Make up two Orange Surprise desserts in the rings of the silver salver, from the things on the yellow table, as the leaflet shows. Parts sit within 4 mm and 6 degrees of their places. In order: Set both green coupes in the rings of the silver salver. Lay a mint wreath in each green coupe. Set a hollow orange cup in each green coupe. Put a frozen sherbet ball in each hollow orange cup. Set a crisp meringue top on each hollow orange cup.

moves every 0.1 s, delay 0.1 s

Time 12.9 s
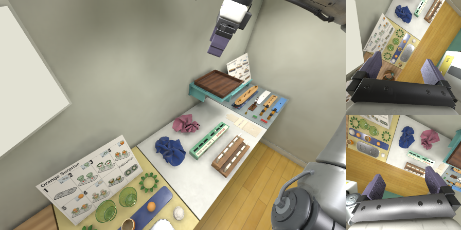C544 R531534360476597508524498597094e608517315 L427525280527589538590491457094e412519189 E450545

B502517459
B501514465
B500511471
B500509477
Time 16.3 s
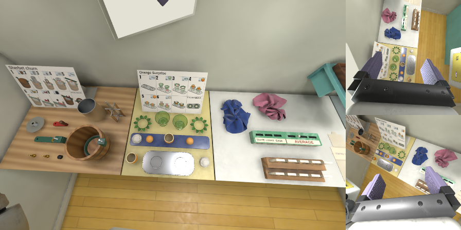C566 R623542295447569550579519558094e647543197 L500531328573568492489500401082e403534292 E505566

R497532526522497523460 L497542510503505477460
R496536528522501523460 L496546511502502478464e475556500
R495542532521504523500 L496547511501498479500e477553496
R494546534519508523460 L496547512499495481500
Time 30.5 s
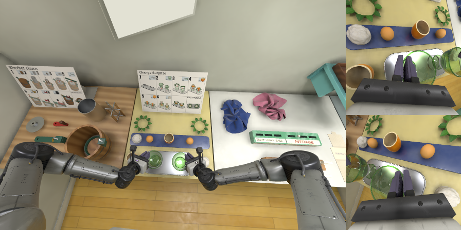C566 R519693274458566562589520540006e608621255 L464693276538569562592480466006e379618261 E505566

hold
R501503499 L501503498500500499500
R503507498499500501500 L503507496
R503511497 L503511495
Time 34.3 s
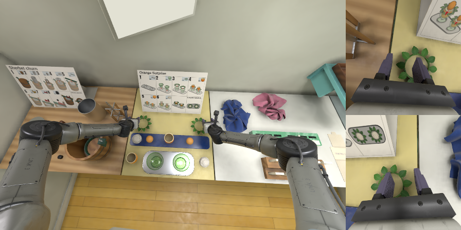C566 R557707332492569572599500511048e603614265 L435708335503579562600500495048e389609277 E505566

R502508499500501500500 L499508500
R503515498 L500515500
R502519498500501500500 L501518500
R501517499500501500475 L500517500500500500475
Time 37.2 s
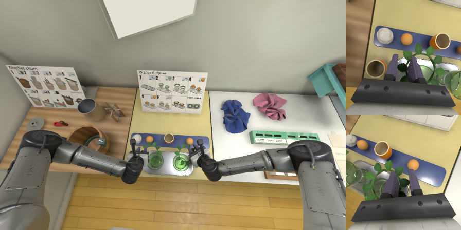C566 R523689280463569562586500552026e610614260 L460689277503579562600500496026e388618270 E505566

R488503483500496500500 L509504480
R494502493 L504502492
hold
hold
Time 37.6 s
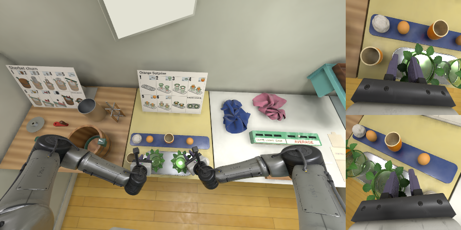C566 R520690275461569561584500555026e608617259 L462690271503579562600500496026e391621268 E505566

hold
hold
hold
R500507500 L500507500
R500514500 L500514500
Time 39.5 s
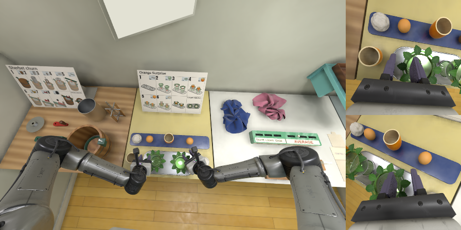C566 R518692278460569561584500555035e605618261 L460691272504579562600500494040e387619267 E505566

R466494536500501500540 L458499508503506500533
R463498539500501500534 L458511508503506499500e465481479
R464502539e461497524 L466519506502505499500e474490478
R466508536 L478520503501503500500
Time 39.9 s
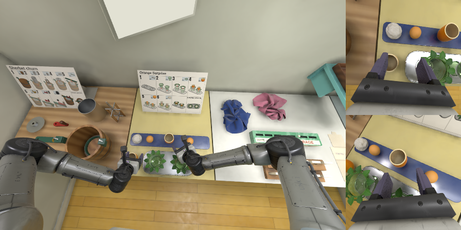C566 R504689293462569561585500553066e590617271 L444692275509576564599500486076e373611260 E505566

R471511532499501500500 L489516502501502500500
R480513522 L497509501
R489512512
R496507504
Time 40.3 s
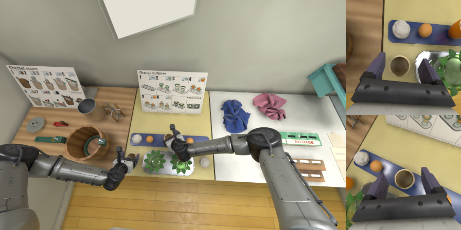C566 R493694305462570561585500553078e579618274 L440697276511575565599500483077e372611258 E505566

R499502501 L500500500
hold
hold
R500506500 L498506501
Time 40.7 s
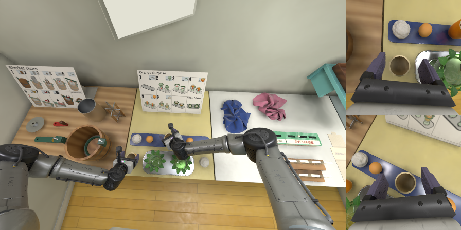C566 R492695306462570561585500553078e578619274 L440698276511575565599500483077e372611258 E505566

R500512500 L496512501
R500514499 L497514500
R500513499500500500479 L499513500500500500480
R501509500 L501508501
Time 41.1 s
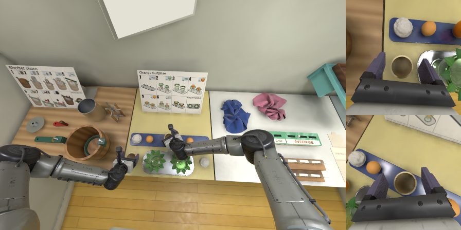C566 R492700306462570561585500553078e576622272 L438702276511576565599500483077e373614258 E505566

R500504500 L500504500
hold
hold
L500500500
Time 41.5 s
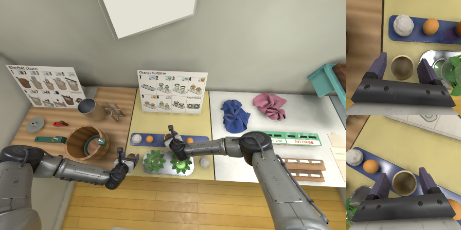C566 R492702306462570561585500553060e576623272 L438704276511575565599500483063e374614258 E505566

hold
hold
hold
R500493500 L500493500
R500484500 L500484500
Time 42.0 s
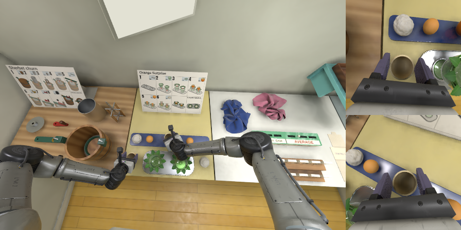C566 R492702306462570561585500553057e576622272 L439704276511575565599500483059e373614258 E505566

R501471499 L502472501
R503461495 L505463500500501500500e489481503
R507456487 L511457499500503500500e491481505
R511459479500499500500 L518456498500504500500e495485507
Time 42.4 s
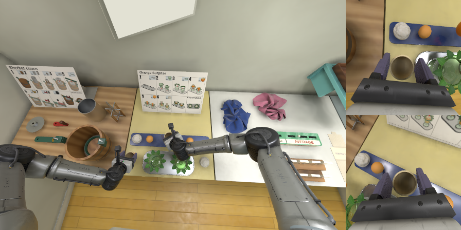C566 R493688304462570561585500553058e582614276 L440691276512576564598500482059e369607258 E505566

R516469468 L529464496500507500500e505494512
R519481460500499500500 L540475494500510500500
R522492455500499500500 L548488493500512500500
R523499453 L550497492500512500500
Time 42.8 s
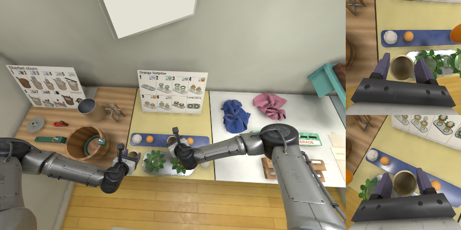C566 R500676290461570560584500554058e593612273 L453677274519576562596500471059e375608265 E505566

R521504456500499500500 L548502493500511500500
R518506461e515510483 L542504494500510499500e535517519
R513506472 L530505496500507499500
R508505482 L518504498500504500500
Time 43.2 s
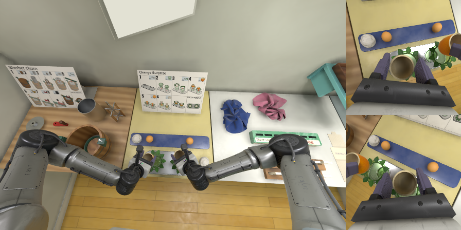C566 R509678271461570560584500555058e600616266 L474678271530575559590500455059e389615273 E505566

R504503492 L508503498
hold
hold
R499500500
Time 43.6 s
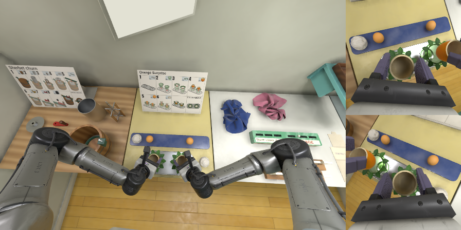C566 R510678269461570560584500555058e601617264 L476679271530576558589500454059e391616273 E505566

R499501500 L500501500
R500506500 L500506500
R500512500 L500511500
R500517499 L500517499
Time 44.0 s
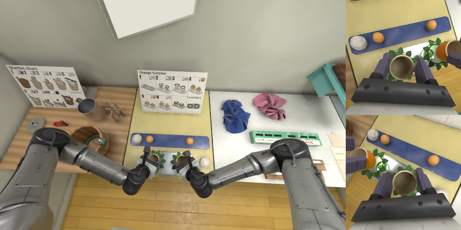C566 R510681269461570560584500555058e600618264 L476681271530576558589500454059e391617273 E505566

R500520499 L500521500
R500522499 L500522500
R500522500 L500521500
R500518500 L500518499
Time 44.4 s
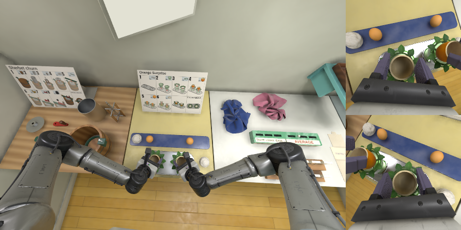C566 R510690269461570560584500555058e599622261 L476690271530576558589500454059e393621271 E505566

R501513500500500500507 L500513500500500500506
R500508500 L500508500
R500504500
L500501500
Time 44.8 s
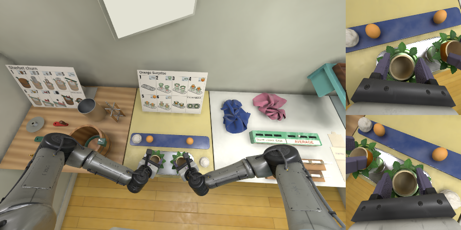C566 R510694269460569560584500555058e598624260 L476694271530576558589500454065e394623270 E505566

L500500500
hold
hold
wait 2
R500494502500500500497 L499494502500501500497
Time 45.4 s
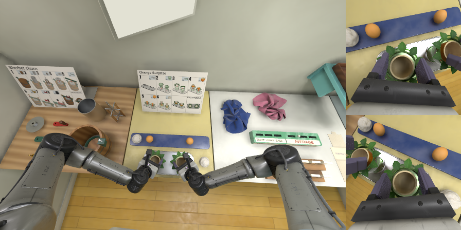C566 R510694269461570560584500555065e598624260 L476694271530576558589500454065e394623270 E505566

R502488505 L498488505
R507487516500501500500e506485509 L494487516501504500500
R513489528499502500500 L491489528501507500500
R517493539499504499500 L487493539501509499500e485467514
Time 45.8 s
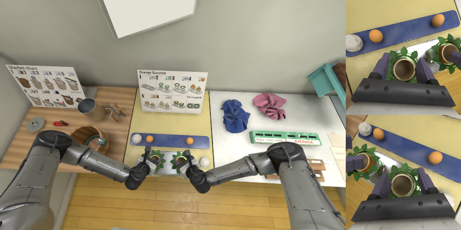C566 R513689275461570560584500554061e601618263 L473690277533575557586500449062e390616273 E505566

R519497544499504499500 L485497544501511499500e485466513
R520504545499504499500 L484503545501511500500
R520510544499504499500 L484509543500510500500
R517517537500503500500 L487517537500509499500
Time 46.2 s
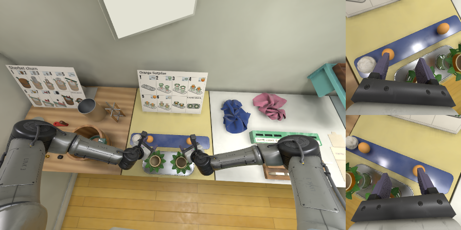C566 R521691294466571561588500548062e604611267 L467691296542574552577500437062e385604277 E505566

R513522529500502500500 L489522529500507499500
R509521517 L493521517500504500500
R505515509500501500500 L497515509
R502508503 L499508504
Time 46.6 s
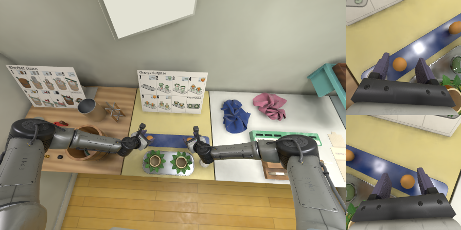C566 R525699303467571562589500547062e602613266 L464699304546574549573500431062e386606277 E505566

hold
hold
hold
R501505500 L501505500
R501511499 L501511501
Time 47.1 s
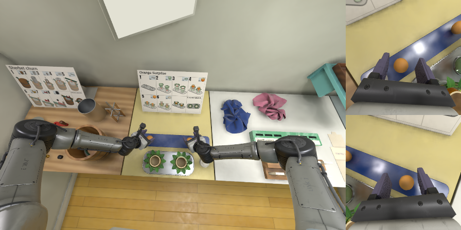C566 R525700303468571562589500546062e602614266 L464700305546574549573500432062e387607277 E505566

R501517499 L502517501
R501520499 L501519501
R500518499 L500517500
R500513499500500500479 L499513500500500500479
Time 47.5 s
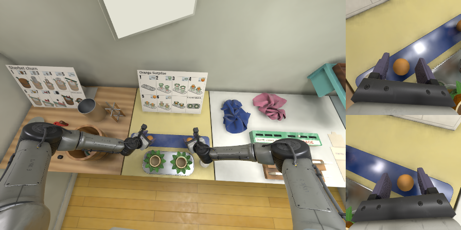C566 R525707303467571562589500546062e599619264 L464707305546574549573500432062e389612275 E505566

R500507500 L500508500
R501503501
hold
hold
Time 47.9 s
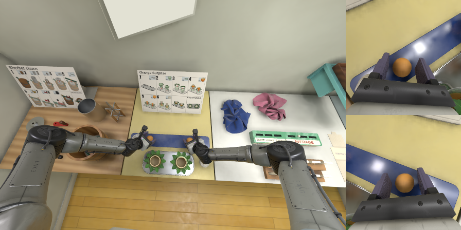C566 R526710303468571562589500546055e599620263 L464710305546574549573500432062e390614275 E505566

hold
hold
hold
hold
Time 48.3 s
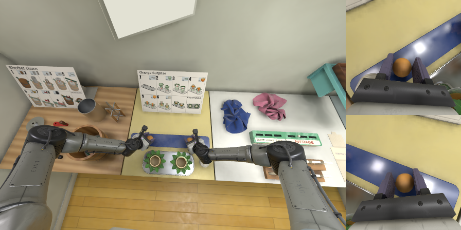C566 R526710303468571562589500546043e599620263 L464710305546574549573500432044e390614275 E505566

hold
R500493500 L500493500
R499484500 L500485500
R499472499e508481510 L501473499
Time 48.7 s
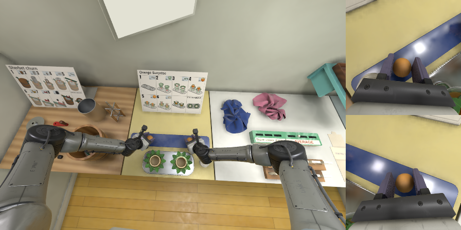C566 R525707303467571562589500546043e600619264 L464707305546574549573500432043e389612275 E505566

R498463496e511475511 L502463496
R495457491500499500500e513475509 L503457490500499500500
R492458483 L506457483500497500500
R487467472500498500500 L510466471500496500500
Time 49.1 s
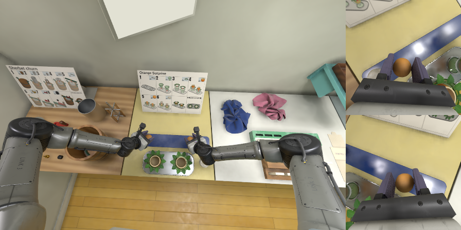C566 R524690298467571562588500547043e605609267 L466690301545574550574500433043e384601278 E505566

R483477464500497500500 L513477462500495500500
R480489458500496500500 L515490456500494500500e501522488
R479497456500496500500 L516498455500494500500e506531485
R480503457500497500500 L515503457500494500500e510531488
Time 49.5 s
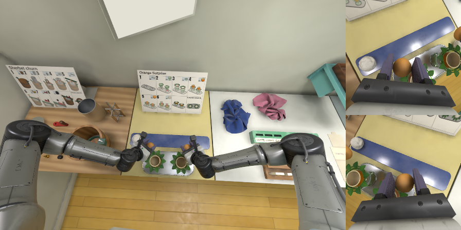C566 R516684282464571560586500551043e603612266 L471684284541574553580500439043e384608274 E505566

R482505462500497500500 L513504462500495499500
R487505473 L510505472500497500500
R492505484 L506505482500498500500
R496503493 L503503493
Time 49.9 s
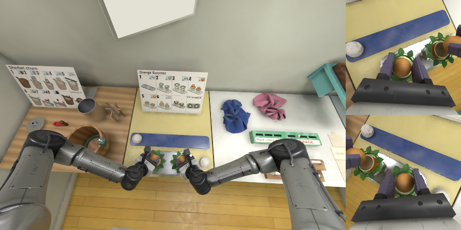C566 R510686270463571559584500554043e599619264 L476686271538574556583500444043e388617271 E505566

hold
hold
hold
R500504501 L500505500
R500509501 L500510500
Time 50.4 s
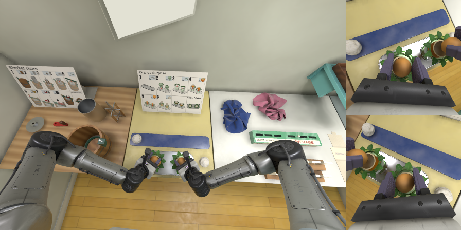C566 R510686269463571559584500554043e598620264 L476686271538574556583500444043e389618270 E505566

R500512500 L500512499
R500513499 L500512499
R500512500 L500511500
R500509500500500500504 L500510501500500500504
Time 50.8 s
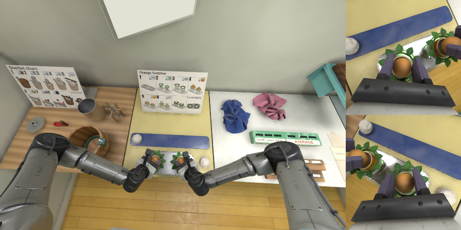C566 R510691269463571559584500554043e597622262 L476691270538574556583500444043e390620269 E505566

R501506500 L500506500
L500503500
R500501500
hold
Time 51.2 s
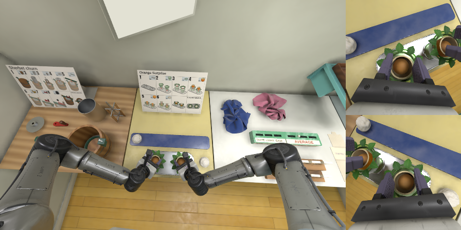C566 R510693269463571559584500554047e597623262 L476693271538574556583500444047e390621269 E505566

hold
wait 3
R500492500 L498495502500499500531
R501483500e504490507 L495489505500498500500
R506472501500501500500 L486488514500495500500
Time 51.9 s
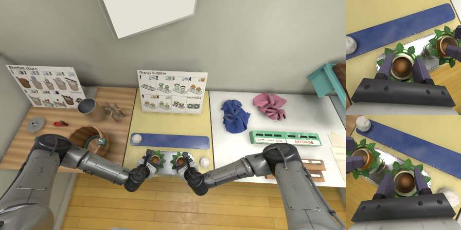C566 R510691269463571559584500554047e598621263 L476692271537574556583500445047e389620269 E505566

R512466502500503500531 L477490524500492500500
R523472502499506500500 L470493532500489500500e480479500
R534486503498509499500 L466496536500488500500
R544503503498511499500 L464500538500487500500
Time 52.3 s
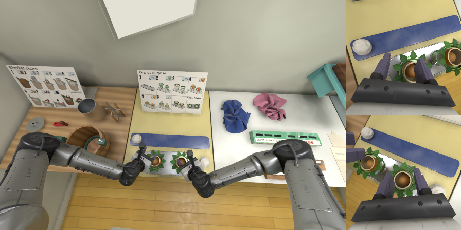C566 R517679270466572561588500548051e607614262 L465688282530574560590500456067e381612268 E505566

R547517503498512499500e533497471 L464503537500487500500
R547528502498511499500e530503465 L465508536500487500500
R543533503498510499500 L466514534500488500500
R536537502499508499500 L471521529500491501500
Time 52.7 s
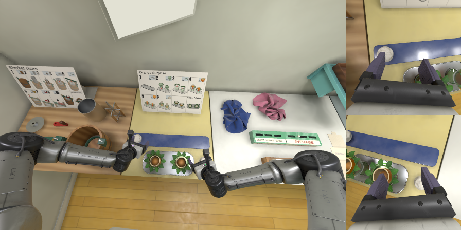C566 R537688271478575563594500533078e619614249 L450691298518574565596499473078e376607266 E505566

R526537502500506500500 L477524522500494501500
R517530500500504500500 L486522514500496500500
R509520500 L492516507
R503509500 L497508503500499500500
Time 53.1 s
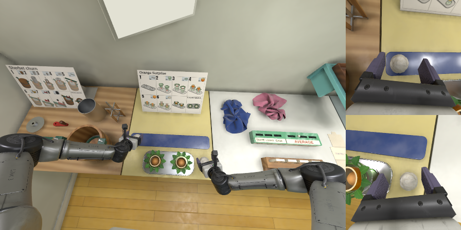C566 R547701272483575564597500526078e620618245 L442700306512574566598500482078e377610266 E505566

R501503500
R500500500
hold
R500501500 L500501500
R500505500 L500505501
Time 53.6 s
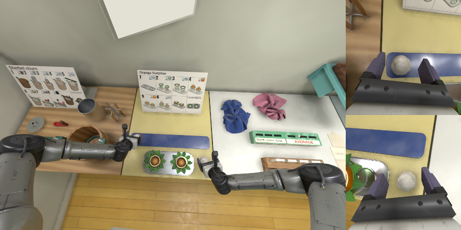C566 R547703272483575564597500526078e619618244 L441701306512574566598500482078e377610266 E505566

R501511499499500500500 L501511501
R501517499 L501517501
R502520500 L501520501
R501518500 L500518500e510510502
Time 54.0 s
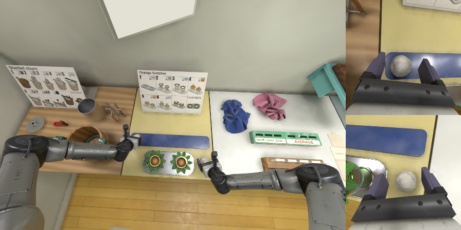C566 R547708272483575563597500526078e617621244 L441707307512574566598500482078e380614266 E505566

R500514500500500500478 L500514500500500500478
R500508500 L500508501
hold
R500501500 L500501500
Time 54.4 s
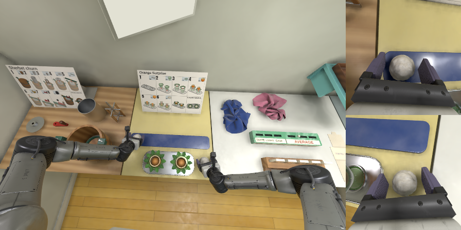C566 R547713271483575563597500526078e616623243 L441712307512574566598500482073e383616266 E505566

hold
R500500500
hold
hold
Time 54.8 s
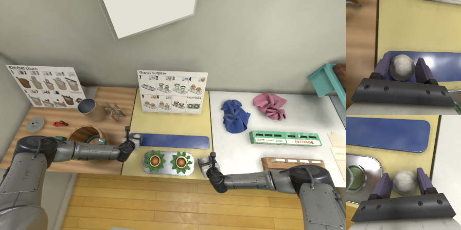C566 R548714271483576563597500526059e616623243 L441712307512574566598500482058e383616266 E505566

hold
R500493500e502495504 L500493500
R500484500 L500484499
R498471501 L501472499
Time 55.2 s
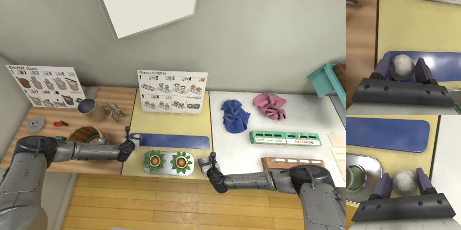C566 R548711271483575563597500526058e617621244 L441710307512574566598500482058e381614266 E505566

R496461500 L504463497500501500500
R491454499500498500500 L509457491500502500500
R483454499500496500500e506482511 L515457485500504500500
R472461499500494500500e495490518 L522464477500506500500
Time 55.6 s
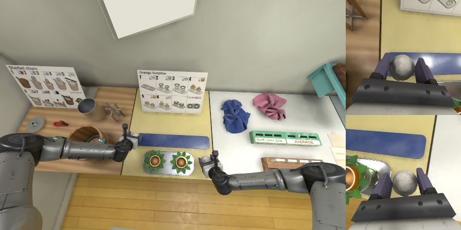C566 R545695271482576563596500528059e621614247 L444694304513574566598500480058e375606266 E505566

R461470498500492500500e483500522 L529474471501508500500
R453484497500490500500e473509524 L533485466500509500500
R449495497500489500500e465514525 L536494463500509500500
R450501498500490500500e462516522 L536499462500509500500
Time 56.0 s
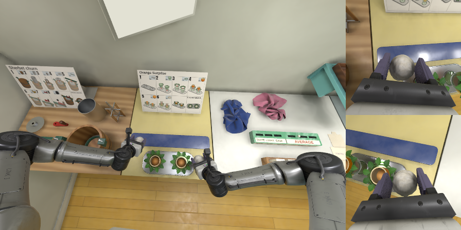C566 R528684270474576560592500539058e611616257 L456684291521574564595500469058e378608268 E505566

R455503497500491500500e465514518 L536501463500509500500
R468505497500494500500e473511512 L533504465500509500500
R480506499500497501500 L530505469500507499500
R491504499 L522505477500505499500
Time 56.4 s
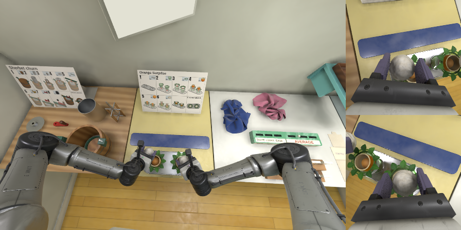C566 R511686269468575557587500549058e599621262 L472685275529574560590500456058e387618269 E505566

L514504486500503500500
L506503494e508504503
hold
hold
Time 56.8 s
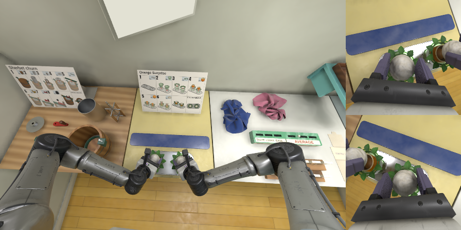C566 R510686269467575557587500550058e599622262 L476686271531574560589500454058e391621270 E505566

hold
R500506500 L500506500
R500512500 L500512500
R500515500 L500515500
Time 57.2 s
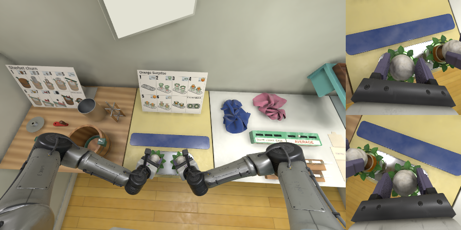C566 R510688269467575557587500550058e598623261 L476688271531574560589500454058e392622269 E505566

R500513500500499500508 L499513500500500500509
R500509500 L500509500
L500504500
R500501500
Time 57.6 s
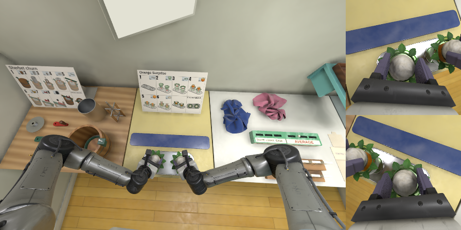C566 R510693269467575557586500550058e598624260 L476693271531574560589500454058e392623268 E505566

hold
hold
hold
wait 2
R500493500 L500493500
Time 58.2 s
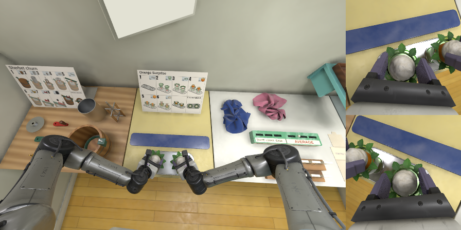C566 R510693269467575557586500550066e598624261 L476693271531574560589500454067e392623268 E505566

R501485500 L500485500
R503473501 L498473501
R506465501500501500523 L494465502500500500523
R514467503 L486467504
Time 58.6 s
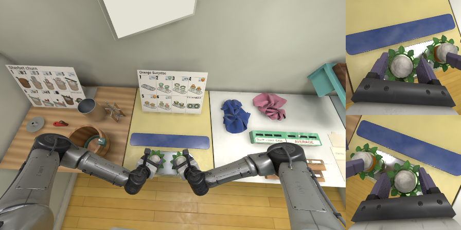C566 R511682269467575557587500550066e601619262 L475682271531574560589500454067e389619270 E505566

R521475504 L478475506
R530487505 L471487507e472474494
R533496506 L468496508
R527502505 L473502508
